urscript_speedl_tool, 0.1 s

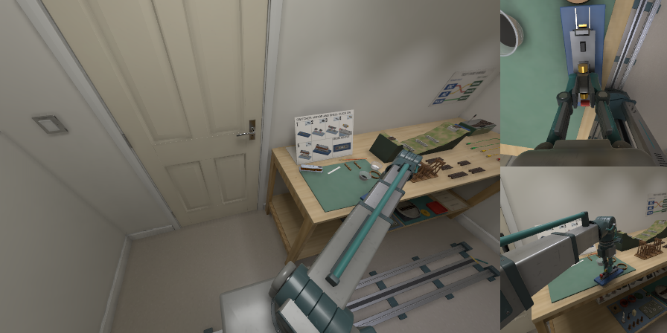R 668 690 531, 8 99 8, 46 3 -89, 14. Base. Camera 756, 0 70 72, 100 0 0

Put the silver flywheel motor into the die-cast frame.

speedl(in_tool([-0.001, 0.001, 0.045, 0.00, 0.00, 0.00]), a=5)
rq_move(255)
set_base([0.000, 0.000, 0.00])
